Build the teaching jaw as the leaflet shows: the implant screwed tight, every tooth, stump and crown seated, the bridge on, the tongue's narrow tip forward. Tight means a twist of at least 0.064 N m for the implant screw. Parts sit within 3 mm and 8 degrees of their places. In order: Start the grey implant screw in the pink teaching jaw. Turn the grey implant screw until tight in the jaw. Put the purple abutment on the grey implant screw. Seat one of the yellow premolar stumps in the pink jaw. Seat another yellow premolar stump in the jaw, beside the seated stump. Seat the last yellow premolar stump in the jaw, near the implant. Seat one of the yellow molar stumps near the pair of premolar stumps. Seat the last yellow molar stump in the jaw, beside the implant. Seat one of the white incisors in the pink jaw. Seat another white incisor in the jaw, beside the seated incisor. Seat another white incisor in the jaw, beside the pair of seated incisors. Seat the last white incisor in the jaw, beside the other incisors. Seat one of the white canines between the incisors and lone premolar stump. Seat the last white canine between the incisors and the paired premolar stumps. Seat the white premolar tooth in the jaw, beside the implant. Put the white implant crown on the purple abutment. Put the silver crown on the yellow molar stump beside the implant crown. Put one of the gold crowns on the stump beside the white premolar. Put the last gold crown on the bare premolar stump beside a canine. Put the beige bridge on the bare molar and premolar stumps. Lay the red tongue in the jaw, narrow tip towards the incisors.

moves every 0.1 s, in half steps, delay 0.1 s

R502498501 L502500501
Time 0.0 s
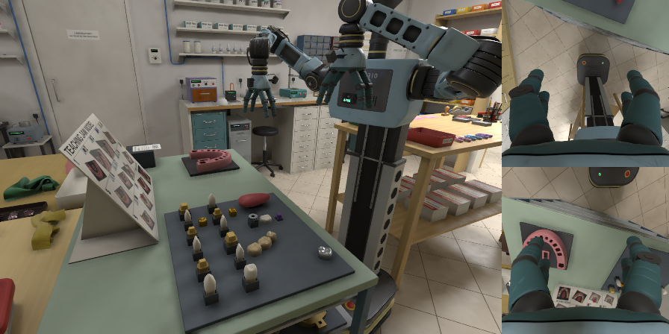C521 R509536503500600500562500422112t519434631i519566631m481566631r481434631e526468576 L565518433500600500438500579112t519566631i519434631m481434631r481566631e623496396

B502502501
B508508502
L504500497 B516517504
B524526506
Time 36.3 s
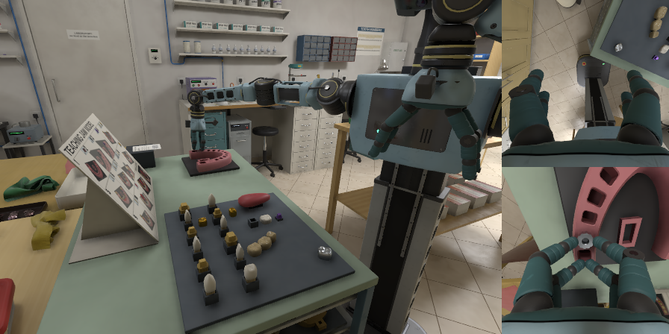C521 R441582533494600499511500401019t518483631i519518631m481507628r481492628e518520512 L570529349500600500431500572112t519566631i519434631m481434631r481566631e632507318

R508500518502638501500
R514500517500638500500
R515500515500636500500
R518500512502632501500
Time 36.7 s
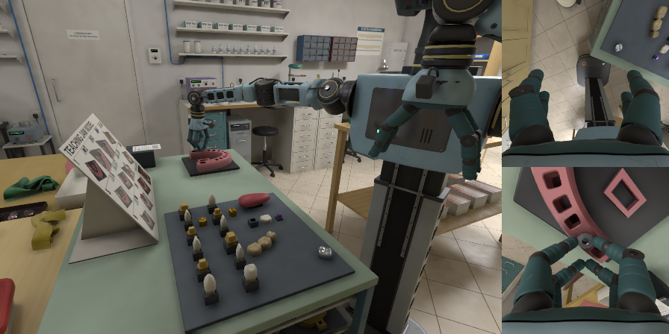C521 R442582537495600504436500423019t518483631i519518631m481507628r481492628e518519512 L570529349500600500431500572112t519566631i519434631m481434631r481566631e632507318

R518500508502614501500
R516500504502592501500
R511500501499556502500
R506500501500528500500
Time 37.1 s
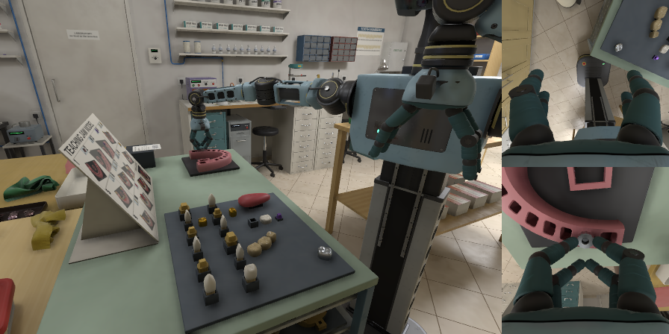C521 R445582538499600507403500476018t518483631i519518631m481507628r481492628e518518513 L570529349500600500431500572112t519566631i519434631m481434631r481566631e631507318

hold
R503500499500502500500
hold
hold
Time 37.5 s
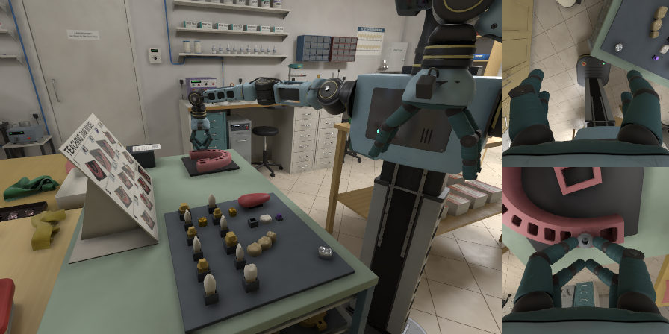C521 R445582538499600507401501484018t518483631i519518631m481507628r481492628e518519513 L570529349500600500431500572112t519566631i519434631m481434631r481566631e631507318

hold
Rt500504499i500494498
R503498499t500499500i500499500m500499500r500499500
Rt500498500i500502500m500502500r500498500
Rt500496500i500504500m500505500r500496500
Rt500493500i500509500m500513502r500489502
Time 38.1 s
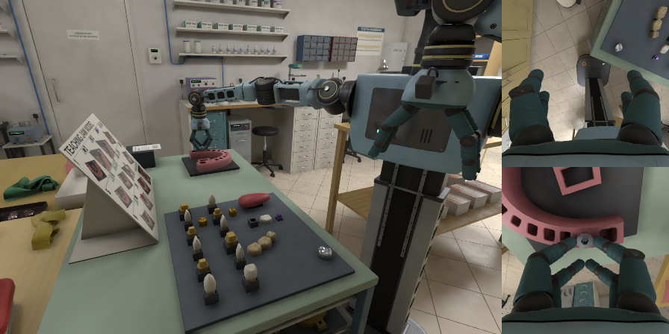C521 R445582538499600507401500484022t518480631i519519631m481508628r481491628e518518513 L570529349500600500431500572112t519566631i519434631m481434631r481566631e631507318

Rt500492499i500506499m500514502r500487502
Rt500497500i500503500m500512502r500489502
Rr500493502
R503498499500486500500m500504501r500496501
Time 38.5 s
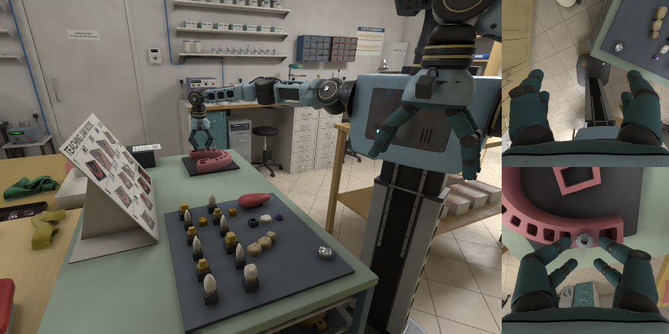C521 R445582538499600507401500484035t518474631i519525631m481522630r481478630e518518513 L570529349500600500431500572112t519566631i519434631m481434631r481566631e632507318

R498498499500462500500t500501500r500497501
R493500496500430500500
R490500492500398500500m500501500
R489498487499376502500
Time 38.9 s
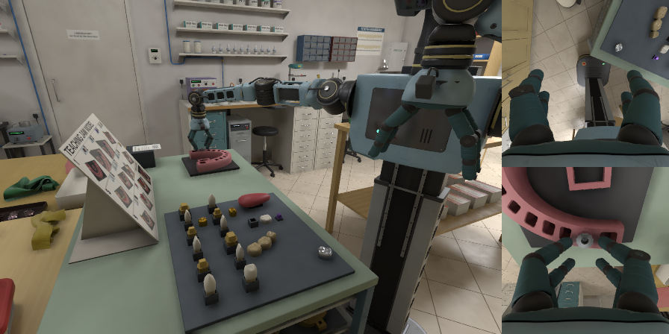C521 R443583538497600506412501452034t518475631i519525631m481524631r481475631e518519512 L570529349500600500431500572112t519566631i519434631m481434631r481566631e632507318

R491496483499364502500
R492496482499358502500
R497496480500356500500
R501498478500356500500
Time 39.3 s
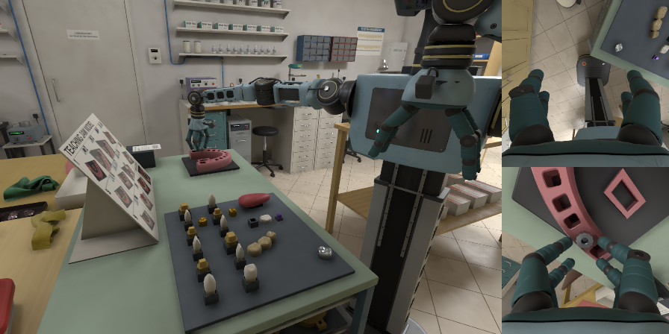C521 R441582535494600502464500407034t518475631i519525631m481525631r481475631e518519513 L570529349500600500431500572112t519566631i519434631m481434631r481566631e632507318

R505498478500358500500
R510498478500358500500
R513496480500356500500
R519496483500356500500
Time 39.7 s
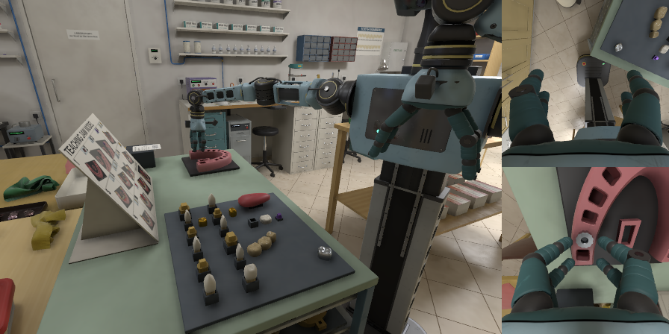C521 R442582531495600497555500416034t518475631i519525631m481525631r481475631e518519513 L570529349500600500431500572112t519566631i519434631m481434631r481566631e632507318

R522498485499356502500
R524498490500358500500
R526498494498358499500
R526498498498358499500
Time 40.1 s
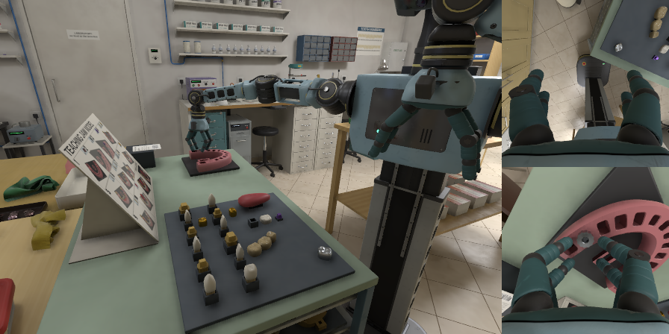C521 R445582529499600494599500485034t518475631i519525631m481525631r481475631e519517514 L570529349500600500431500572112t519566631i519434631m481434631r481566631e632507318

R526498503498356499500
R526498507500356500500
R524498511500356500500e505500507
R521498516500356500500
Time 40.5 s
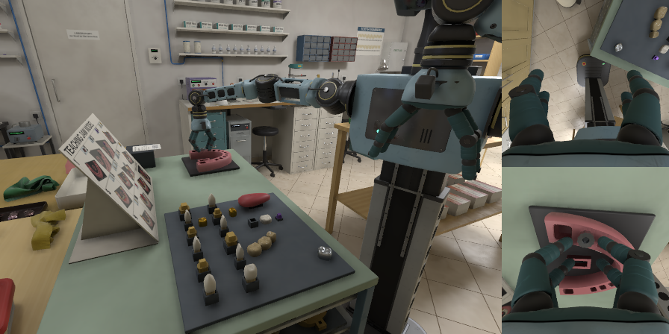C521 R448582530504600495583499555034t518475631i519525631m481525631r481475631e519516514 L570529349500600500431500572112t519566631i519434631m481434631r481566631e632507318

R515498518498358499500
R512498520498358499500
R507500520500360500500
R504500518500370500500
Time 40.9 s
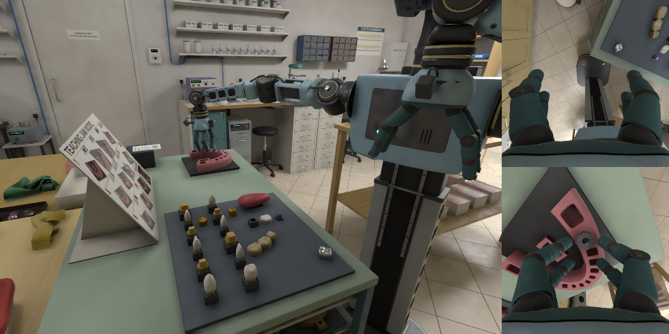C521 R450582533507600500505500600034t518475631i519525631m481525631r481475631e520516515 L570529349500600500431500572112t519566631i519434631m481434631r481566631e631507318

R502498517500390500500
R500498512500422500500
R502498505500458500500
hold
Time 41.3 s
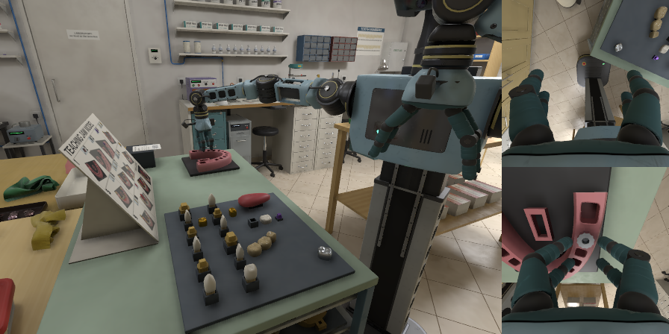C521 R450582536506600503454500589034t518475631i519525631m481525631r481475631e520516515 L570529349500600500431500572112t519566631i519434631m481434631r481566631e631507318

R504498500500496500500
hold
hold
Rt500507500i500494500m500495501r500506500
R503498499t500513500i500488500m500489501r500513500
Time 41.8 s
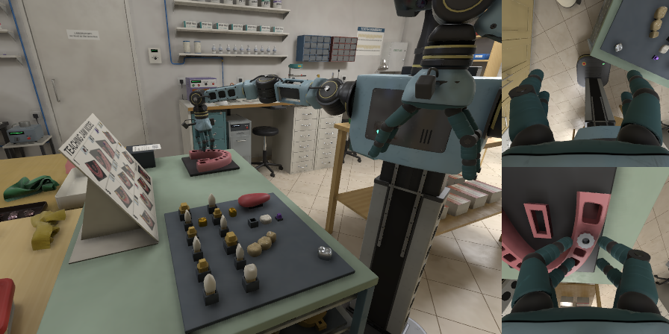C521 R450582536507600504453500588031t518477631i519524631m481524631r481476631e520516515 L570529349500600500431500572112t519566631i519434631m481434631r481566631e631507318

Rt500512500i500487500m500488500r500513500
Rt500502499i500497499m500497499r500503499
Rt500504497i500492496m500496497r500504497
R502500501t500506497i500489495m500495497r500505497
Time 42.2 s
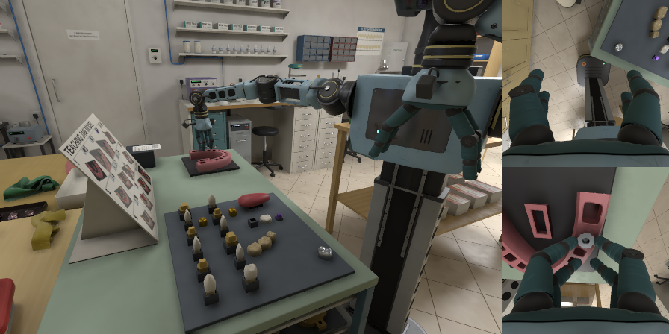C521 R450582536506600504453500588021t518482632i519520632m481515631r481486631e520517514 L570529349500600500431500572112t519566631i519434631m481434631r481566631e631507318

Ri500490496
Rt500508497i500489496m500495498r500505498
Rt500508498i500489497r500503499
hold
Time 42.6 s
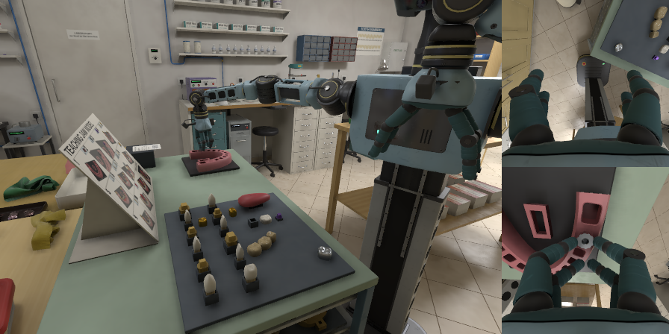C521 R450582536506600503453500588020t518482631i519518631m481509628r481492628e519517514 L570529349500600500431500572112t519566631i519434631m481434631r481566631e631507318

hold
hold
R505498496500524500500
R507498492500552500500
R508500486500590500500
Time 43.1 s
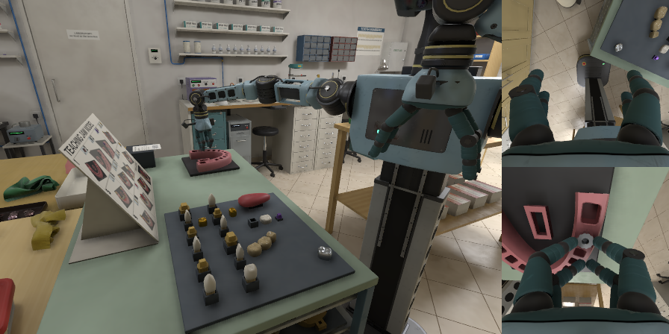C521 R450582535507600503458500591019t518482631i519518631m481509628r481493628e519517514 L570529349500600500431500572112t519566631i519434631m481434631r481566631e631507318

R505500482500616500500
R502500480500632500500
R498500478500640500500
R495500481502642501500
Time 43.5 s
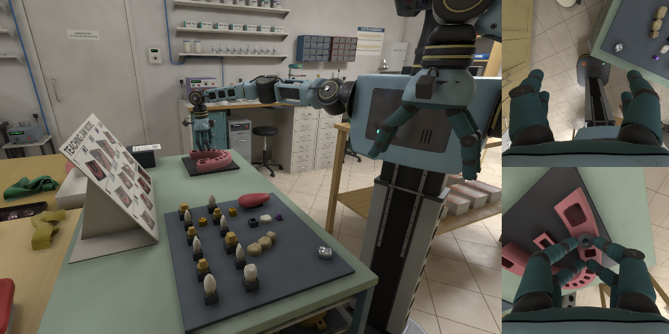C521 R450582532507600498523500597019t518483631i519518631m481509627r481493628e519517514 L570529349500600500431500572112t519566631i519434631m481434631r481566631e631507318

R492500482502642501500
R487500486500642500500
R485500490500636500500
R488500493500618500500
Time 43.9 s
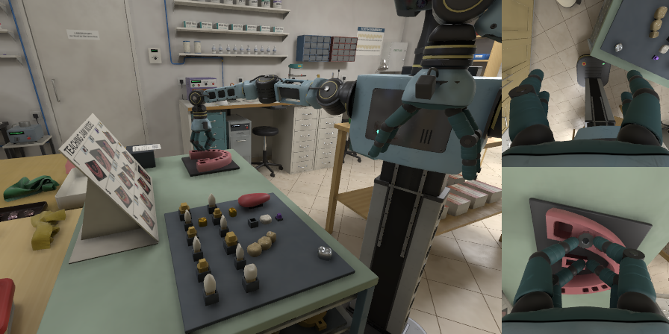C521 R447582529503600494592500540019t518483631i519518631m481509627r481493628e519517514 L570529349500600500431500572112t519566631i519434631m481434631r481566631e631507318

R490500497500594500500
R495500497500560500500
hold
hold
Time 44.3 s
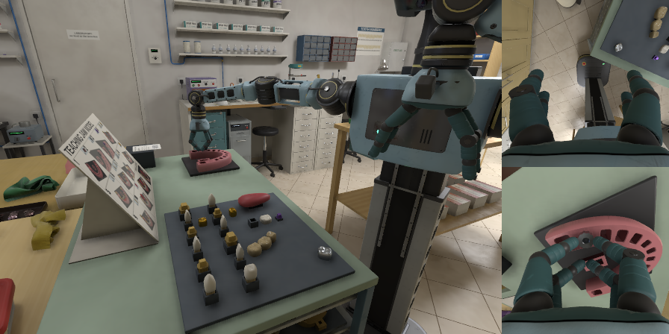C521 R445582529500600493600499499019t518483631i519518631m481509628r481493628e519518514 L570529349500600500431500572112t519566631i519434631m481434631r481566631e631507318

hold
hold
R501502498499518502500t501508497i499487495m500498500r500502499
R498504499499538502500t501511496i499483494m500494498r500506498
R496506500500556500500i499482493r500506497
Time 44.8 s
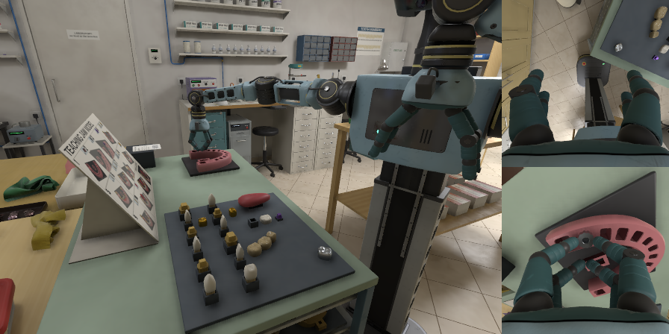C521 R445583529500600493600500492018t519483631i519518631m481508628r481493628e519518514 L570529349500600500431500572112t519566631i519434631m481434631r481566631e631507318

R495508502500566500500t500511496m500495498
R494508503500570500500
R493508505500572500500
R493506505498572499500
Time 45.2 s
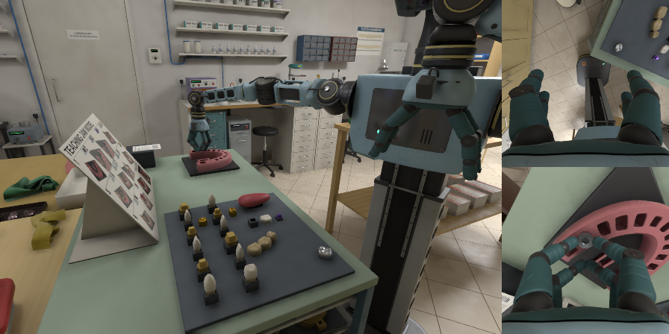C521 R443583529497600494590500456018t519483631i519517631m481507627r481494627e518519513 L570529349500600500431500572112t519566631i519434631m481434631r481566631e631507318

R494506506498572499500
R494506506499572502500
R496506507499572502500
R498506508499568502500
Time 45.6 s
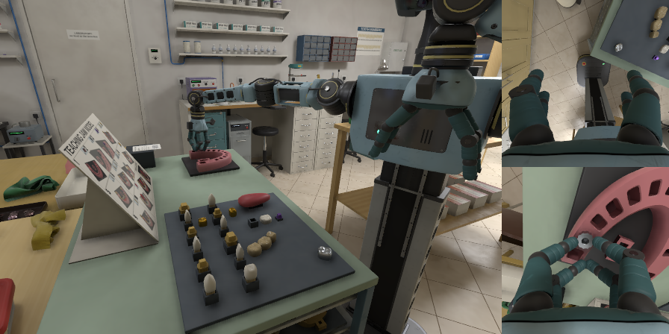C521 R442583530495600496568500427018t518483631i519517631m481507627r481494627e518519513 L570529349500600500431500572112t519566631i519434631m481434631r481566631e631507318

R498506508498562499500
R500506504498542499500
hold
hold
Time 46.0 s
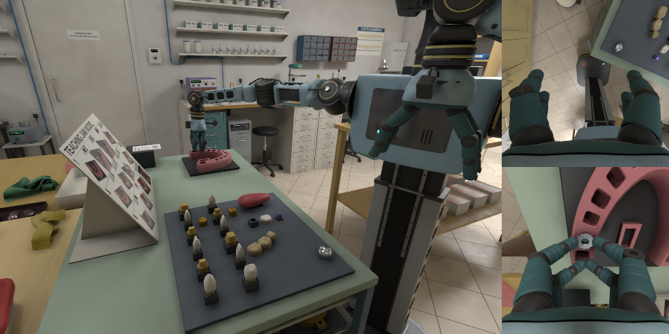C521 R441583532494600497536500407018t518483631i519517631m481507627r481494627e518520512 L570529349500600500431500572112t519566631i519434631m481434631r481566631e631507318

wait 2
R503502499t500506498i500492497m500498499r500502499
R503498499t501500500i500501500m500499500r500499500
R503488499t500498500i500502500m500502500r500498500
R503474495t500496500i500504500m500504500r500496500
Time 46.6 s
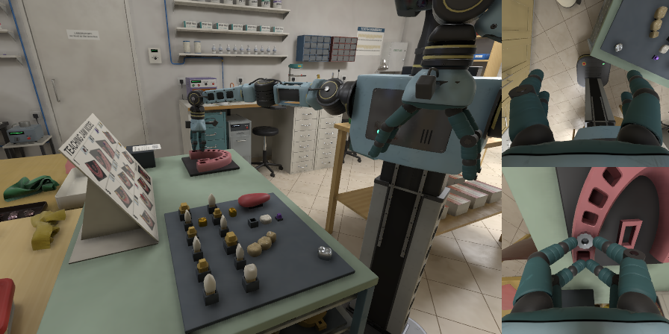C521 R441583532494600497535500406022t518481631i519519631m481507628r481493627e518520512 L570529349500600500431500572112t519566631i519434631m481434631r481566631e631507318

R514462476501500503500t500495500i500505500m500510501r500491501
R533462450501496503500t500497500i500503500m500511503r500489503
R556472416500486500500i500502500m500510503r500489503
R575484393499470497500m500507502r500492502
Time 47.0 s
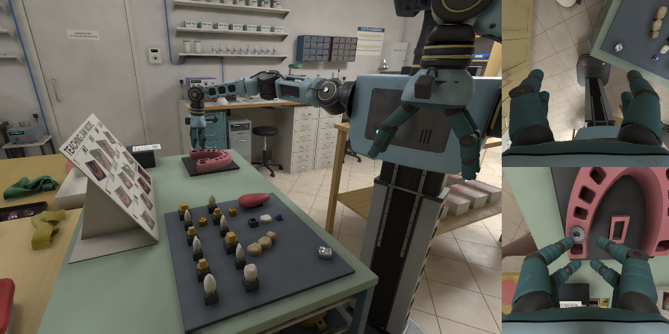C521 R443578527493600498536501407029t518477631i519522631m481517629r481484629e521513515 L570529349500600500431500572112t519566631i519434631m481434631r481566631e632507318

R585492376497446496500m500505501r500495501
R588498366497422496500r500497501
R592498363497402496500e538464514
R592498363499392497500e530478512
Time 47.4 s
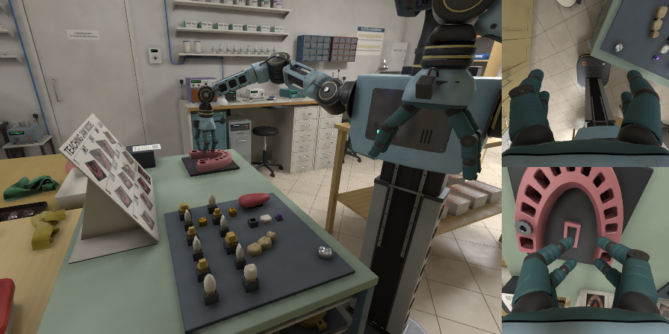C521 R456577506495600497564501423030t518477631i519523631m481522631r481478631e530498519 L570529349500600500431500572112t519566631i519434631m481434631r481566631e631507318

R595498365499386497500
R596498368502384497500
R595498370502382497500
R596500373501382498500
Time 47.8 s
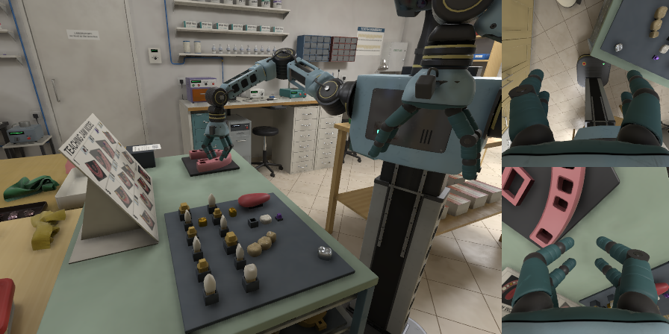C521 R472576484498600496597501478030t518477631i519523631m481523631r481477631e535494521 L570529349500600500431500572112t519566631i519434631m481434631r481566631e631507318

R594500376501384498500
R595498379500384500500
R595498383500384500500
R594498385500382500500
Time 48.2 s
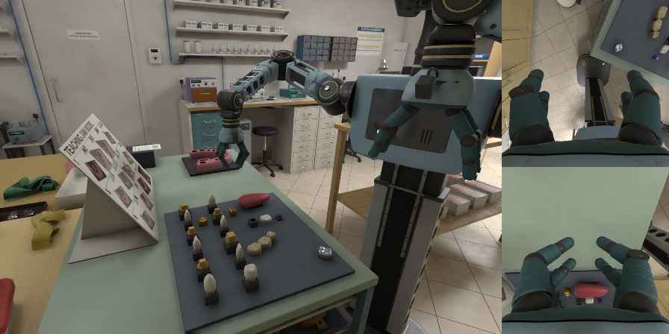C521 R489577461501600498586500551030t518477631i519523631m481523631r481477631e532496520 L570529349500600500431500572112t519566631i519434631m481434631r481566631e631507318

R591500386500382500500
R587500388500384500500
R585500392500386500500
R583500393499386502500
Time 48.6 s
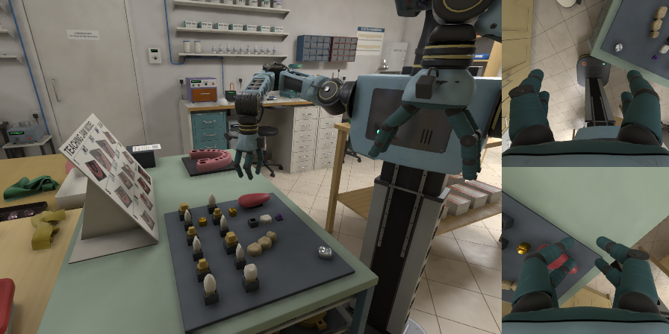C521 R504577442501600501535499594030t518477631i519523631m481523631r481477631e521511515 L570529349500600500431500572112t519566631i519434631m481434631r481566631e631507318

R581500392497392501500e435668407
R577500390497400501500e445658385
R574502392499420502500e455620372
R568506398499442502500e462574376
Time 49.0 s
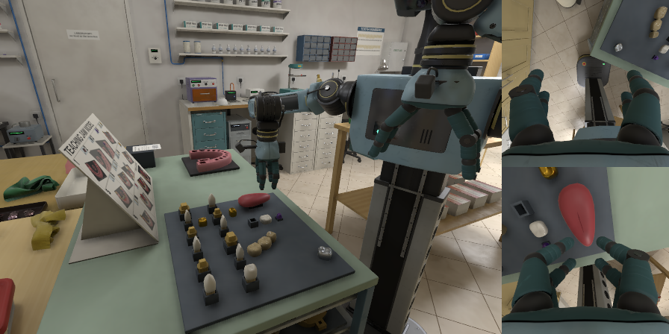C521 R515577426501600500482500598030t518477631i519523631m481523631r481477631e513532504 L570529349500600500431500572112t519566631i519434631m481434631r481566631e631507318

R558512413499468502500e470532394
R546516430499484502500e477510418
R533520452e486504447
R521520470
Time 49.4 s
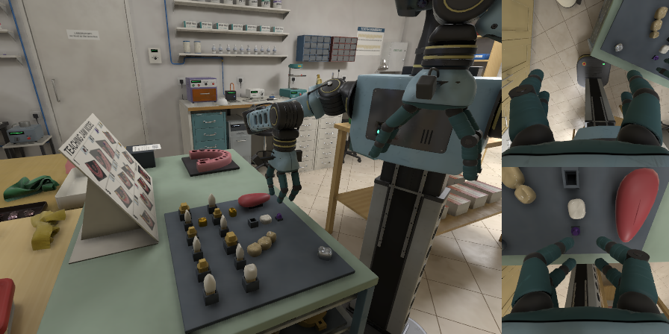C521 R524579411500600501462499593030t518477631i519523631m481523631r481477631e507541485 L570529349500600500431500572112t519566631i519434631m481434631r481566631e631507318

R512514486
R506508494498500499500
hold
R502500501
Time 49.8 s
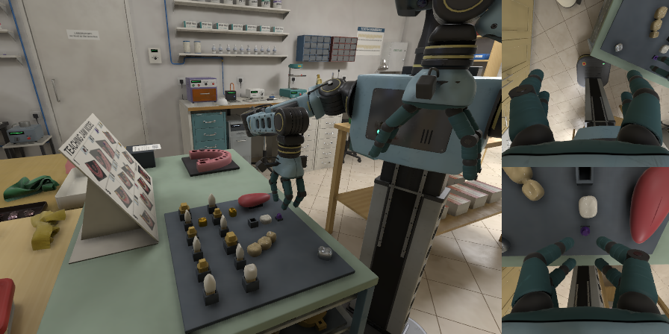C521 R526582408500600500462500592030t518477631i519523631m481523631r481477631e507542480 L570529349500600500431500572112t519566631i519434631m481434631r481566631e631507318

hold
hold
R502512501t501502500i500498500m500498500r500503500
R502526501t501505499i500492498m500493498r500508498
R501540503t500502500i500498500m500498500r500502500
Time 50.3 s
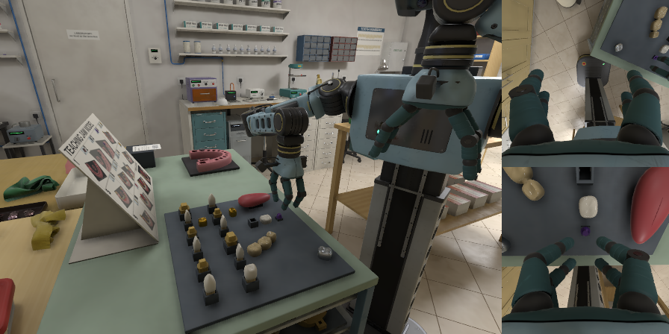C521 R526582409500600500462500592029t518477631i519523631m481522631r481478631e507542481 L570529349500600500431500572112t519566631i519434631m481434631r481566631e631507318

R501542503t500505499i500492498m500493498r500508498
R501538503t500501500i500499500m500500501r500501500
R502530501t500505498i500493498m500493498r500507498
Rt500499500i500503501m500502501r500497501
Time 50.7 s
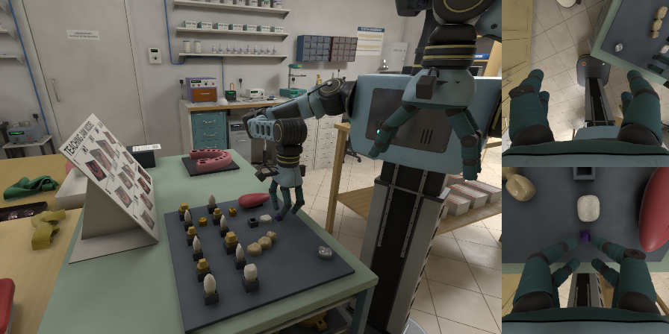C521 R526589409500600500462500592018t519482630i519516630m481517630r481484630e508544482 L570529349500600500431500572112t519566631i519434631m481434631r481566631e631507318

Rt500498501
Ri500504502m500504502
R502500501
hold
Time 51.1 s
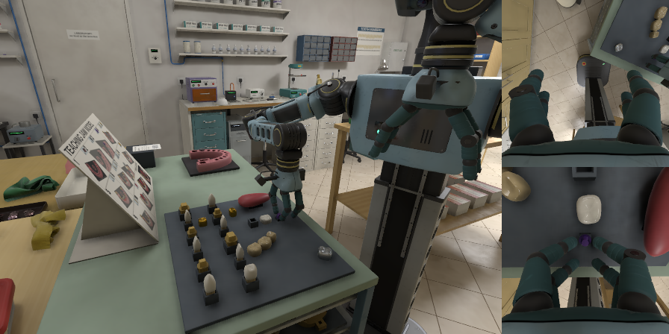C521 R526591409500600500462500592021t519481631i519519631m481518631r481482631e508545482 L570529349500600500431500572112t519566631i519434631m481434631r481566631e631507318

hold
hold
hold
R501500503
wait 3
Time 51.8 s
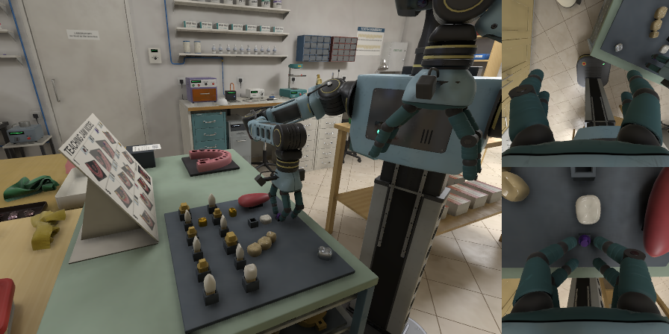C521 R526591409500600500462500592022t519481631i519519631m481519631r481482631e508545483 L570529349500600500431500572112t519566631i519434631m481434631r481566631e631507318

Rt500505500i500495500m500494500r500504500
R503498499
Rt500505500i500495500m500494500r500504500
Rt500505500i500495500m500494500r500504500
Rt500505500i500495500m500494500r500504500
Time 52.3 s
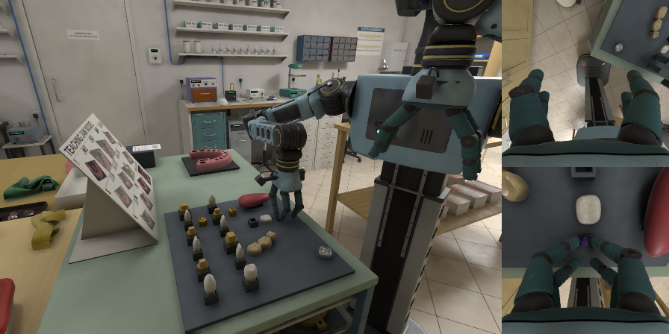C521 R526591409500600500462500592012t519486631i519514631m481513631r481485631e508545482 L570529349500600500431500572112t519566631i519434631m481434631r481566631e631507318

Rt499500500i500499500m500494500r500504500
Rt500499499m500494499r500504500
Rr500504500
Rm500497500r500504500
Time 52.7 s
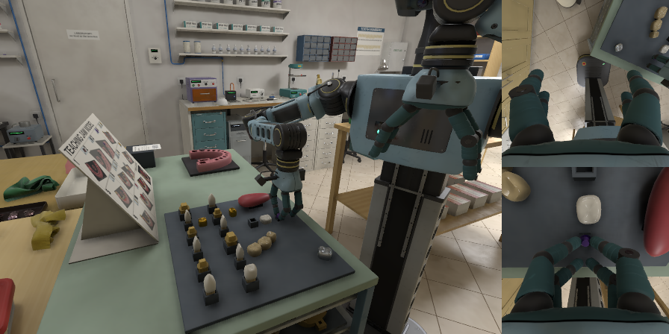C521 R526591409500600500462500592011t518487631i519514632m481507631r481489631e508545482 L570529349500600500431500572112t519566631i519434631m481434631r481566631e631507318

Rr500504500
Rt500499500r500505500
Rt500502500i500494498m500495498r500504498
Rt500503499
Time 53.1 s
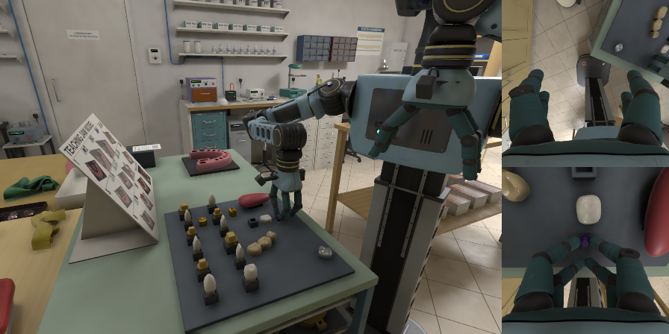C521 R526591409500600500462500592011t519486631i519513631m481506632r481493632e508545482 L570529349500600500431500572112t519566631i519434631m481434631r481566631e631507318

Ri500494498r500504498
Rt500503499
hold
Rm500495498
hold
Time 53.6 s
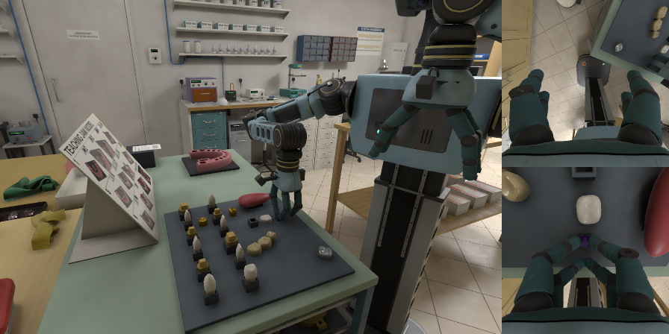C521 R526591409500600500462500592009t519487631i519512631m481505631r481492631e508545482 L570529349500600500431500572112t519566631i519434631m481434631r481566631e631507318

hold
R502490501
R502480501
R502466501
R500456504
R494446515
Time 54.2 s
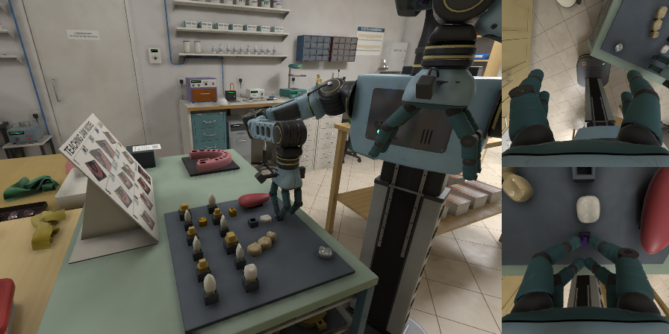C521 R526588409500600500462500592009t519487631i519512631m481505631r481492631e507543482 L570529349500600500431500572112t519566631i519434631m481434631r481566631e631507318

R485442531
R472448551
R461456570500502500500
R449468588
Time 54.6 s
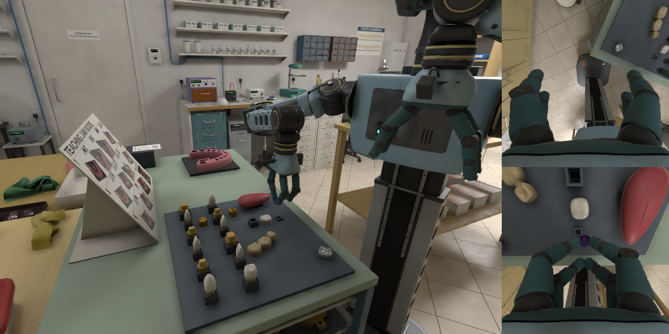C521 R522579414500600500462500592009t519487631i519512631m481505631r481492631e508537490 L570529349500600500431500572112t519566631i519434631m481434631r481566631e631507318

R442478600501504498500
R436488611503506499500
R434492614502506501500
R432496618502506501500
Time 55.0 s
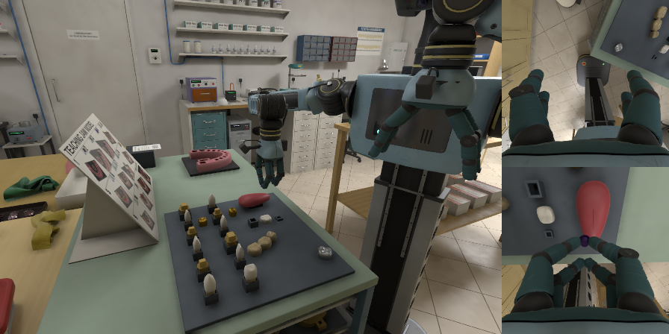C521 R514576429500600500464501593009t519487631i519512631m481505631r481492631e513526505 L570529349500600500431500572112t519566631i519434631m481434631r481566631e631507318

R432498618500506500500
R431498620500508500500
R431496620e576430545
R431496620501508503500
